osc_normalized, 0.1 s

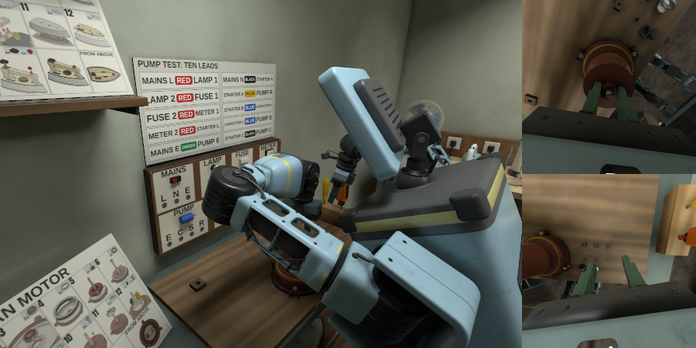R 428 -248 217, 24 6 -97, 26 -96 0, 46. L 400 0 176, -1 0 -100, -97 -26 1, 29. Base. Camera -31 664 651, 63 -70 -33, -74 -67 1

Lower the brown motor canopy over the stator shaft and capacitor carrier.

[0.000, 0.000, 0.000, 0.000, 0.000, 0.000, 0.17, 0.001, 0.000, -0.040, 0.000, 0.000, 0.000, 1.00, 0.000, 0.000, 0.000]
